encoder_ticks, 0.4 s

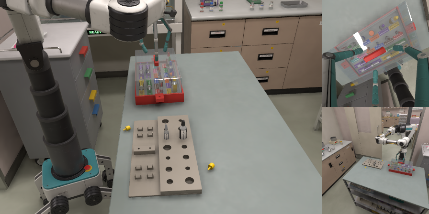R joints 77 45 -75 102 -98 98 41, 481 -146 160, -1 1 -100, -97 -25 1, 89, tips 0 -46 199, 53 31 199, -39 23 199. Torso joints 462. Base. Camera 151 -1183 629, 26 78 -57, 94 -34 -4
2919,2560,1200,3209,936,3161,2515,89,0,-46,199,53,31,199,-39,23,199,462,0,0,2048

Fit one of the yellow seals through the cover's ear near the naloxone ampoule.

2918,2562,1200,3211,936,3160,2514,85,0,-45,199,48,28,199,-40,23,199,462,0,0,2048
